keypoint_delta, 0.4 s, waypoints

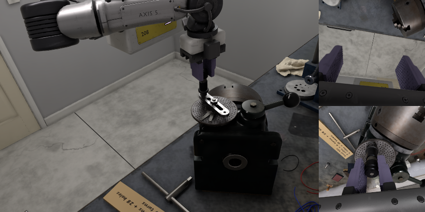R 70 341 572, 0 100 0, 90 0 44, 22. L 293 179 764, 0 100 0, -76 0 -65, 94. Camera 702, -7 60 79, 99 12 0

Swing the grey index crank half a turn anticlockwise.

R489500492524500508478500497 L500500500
